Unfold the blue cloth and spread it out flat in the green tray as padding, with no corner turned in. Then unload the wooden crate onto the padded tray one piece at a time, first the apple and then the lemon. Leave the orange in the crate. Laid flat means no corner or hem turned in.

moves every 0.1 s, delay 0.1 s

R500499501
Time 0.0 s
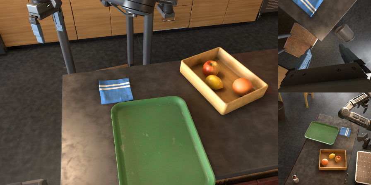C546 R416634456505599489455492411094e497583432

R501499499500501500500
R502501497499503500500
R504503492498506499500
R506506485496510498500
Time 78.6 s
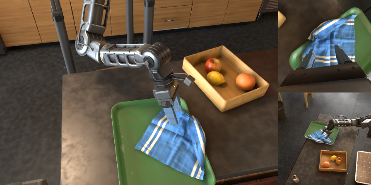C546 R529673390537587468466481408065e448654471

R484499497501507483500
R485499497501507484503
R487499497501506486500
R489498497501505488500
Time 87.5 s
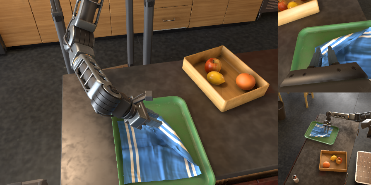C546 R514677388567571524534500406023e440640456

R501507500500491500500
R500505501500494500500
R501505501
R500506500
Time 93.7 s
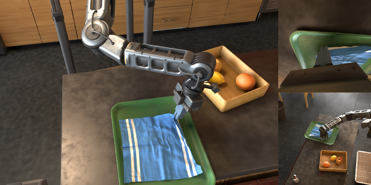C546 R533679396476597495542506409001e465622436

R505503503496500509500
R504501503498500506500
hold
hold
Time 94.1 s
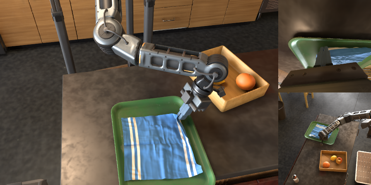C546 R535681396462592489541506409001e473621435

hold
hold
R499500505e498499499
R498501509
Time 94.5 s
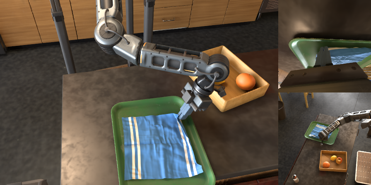C546 R535681397462592489541506409001e473621435

R498501510
R498501510
hold
R499499503
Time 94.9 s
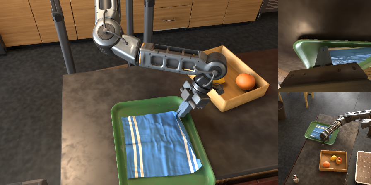C546 R535682400462592489541506409001e472622436

hold
hold
R500498501500500500522
hold
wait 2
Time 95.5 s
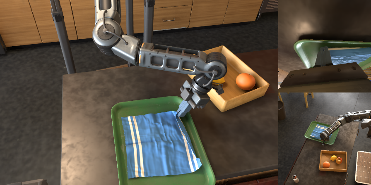C546 R535682401462592489541506409001e471622436

hold
hold
hold
hold
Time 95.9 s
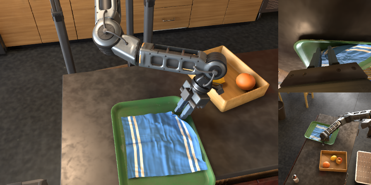C546 R535682401462592489541506409023e471622436

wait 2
R501494501
R503488502
R503481501500500499500e498487492
R501478500501500497500e492480489
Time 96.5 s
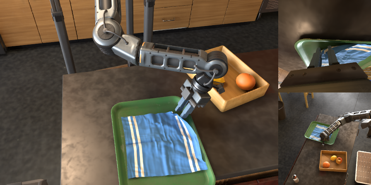C546 R535680401462592489541506409023e472622436

R499483499504500491500e483483490
R498492500506500487497e476491495
R497496500507499484500e472500501
R496496499507499483500e471506506
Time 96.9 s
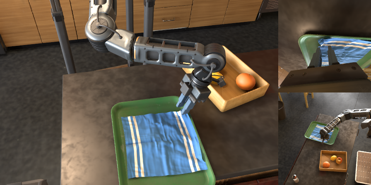C546 R535675400475597494542506409023e463616432

R495497498507500483500e472511509
R493498498507500483496e473513511
R492497497507500483500e474513512
R492497497507499483500e476513513
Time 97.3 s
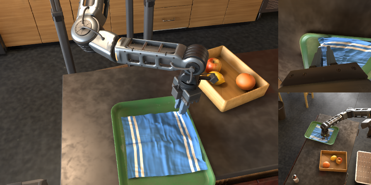C546 R533674399499600505544505410016e451620437

R492497497507499483500e479514513
R492497498507500484497e482514514
R492496497507500484500e484513514
R492496497507500484500e486512514
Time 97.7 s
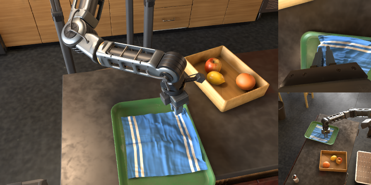C546 R530674398520597514546504411013e444625441

R492496497507500483500e488512513
R492495498507499483496
R491495497507499484500
R491495497506500484500
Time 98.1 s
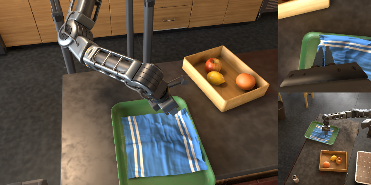C546 R527672397545586526547502412009e439631448

R493495498506500486500
R494495498505500488500
R496497499503500492500
R497498500502500495500
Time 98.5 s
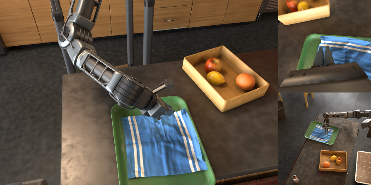C546 R524671395559574532547500412009e438634450

hold
hold
hold
R497500497500501500506
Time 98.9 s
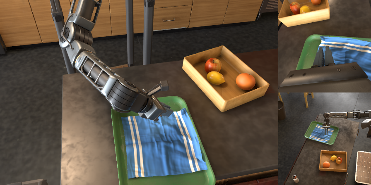C546 R524671395562571533547500412009e438635451

R494501492500504500529
R488504482500508500500
R484508475500511500540
R480510469500514500540e495497499
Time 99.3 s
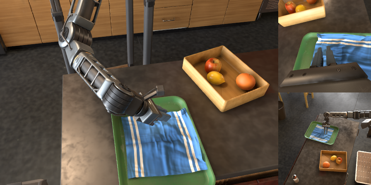C546 R519673388565571527538500408024e437634451

R480511469500515500540e496497499
R484513475500512500540e499498499
R490515484500507500500
R495514493
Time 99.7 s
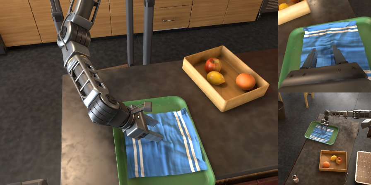C546 R513679378569570517523501403056e436633451

R498511498
R500506500
R500501501
hold
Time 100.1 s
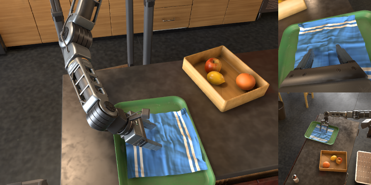C546 R512683377569571516522500403073e438634451

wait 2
R500499501
R500500501
R500501501
R500501501
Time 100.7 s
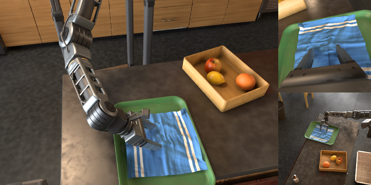C546 R512684377569571516522500403073e438634451

R500501501
hold
R500500501
R500501501
R500498501
hold
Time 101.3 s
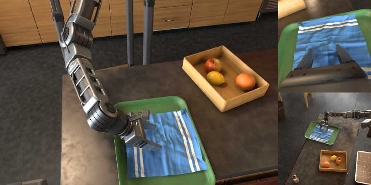C546 R512684377569570516522500403073e438634451

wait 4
R498498501
R496498500
R494498499500499500500
R493499499
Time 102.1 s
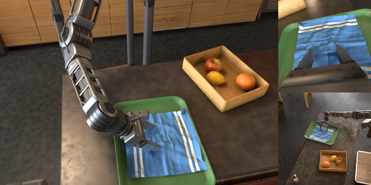C546 R511684376569571516522500403073e438634451

R493498499500499500500
R493498499499499500500
R495495499
R498490500
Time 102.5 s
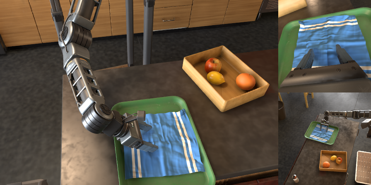C546 R509684376569570517524500403073e438633450

R500480501
R500474502
R500480501500499500500
hold
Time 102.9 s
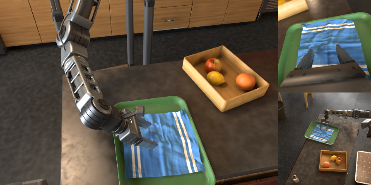C546 R508677375569571517524500403073e436632450

hold
hold
R505498505500501500500
R511498509
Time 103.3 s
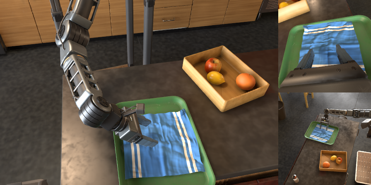C546 R508676375569571518525500403073e436631449

R522498516500502500500e501509508
R531498522500503500500e502513511
R539498527500504500500e505517514
R542498529501504500500e509518514
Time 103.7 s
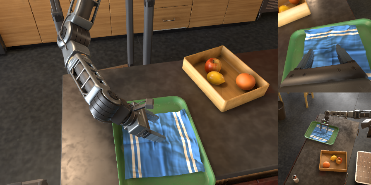C546 R518676382569571515521500402073e437637455

R539499527501503500500e510515512
R531502521500503500500e510512509
R523509515e509510507
R517514510
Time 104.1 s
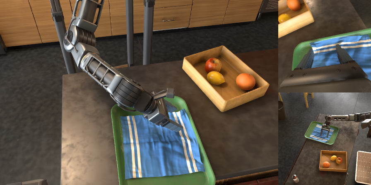C546 R532677391569571512517500401073e440642458

R511515506
R506512504
R503507503
hold
